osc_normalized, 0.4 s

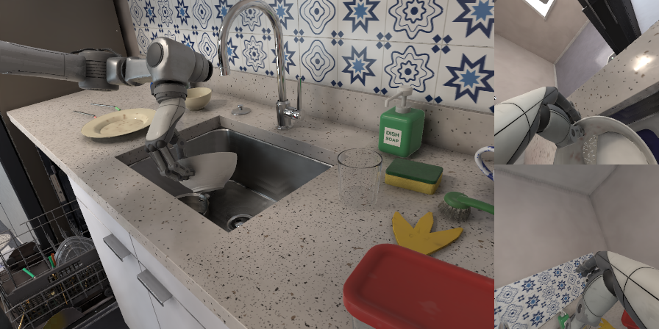R 518 54 1418, 50 76 -41, 84 -33 42, 104, tips 9 -10 133, 25 112 135, 7 113 135, -11 113 131. L 566 227 991, 36 -3 -93, 48 86 16, 0, tips 18 -46 133, 24 -60 135, 6 -60 134, -11 -54 130. Camera 769 -422 1345, -9 88 -47, 99 5 -11

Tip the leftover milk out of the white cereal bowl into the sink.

[0.000, 0.000, 0.000, 0.000, 0.000, 0.000, -1.00, 0.000, 0.000, 0.000, 0.000, 0.000, 0.000, 0.000, 0.000, 0.000, 0.000, 0.000, 0.000, -0.007, 0.048, -0.089, -0.173, 0.120, 0.400, 1.00, 0.000, 0.000, 0.000, 0.000, 0.000, 0.000, 0.000, 0.000, 0.000, 0.000, 0.000, 0.000]
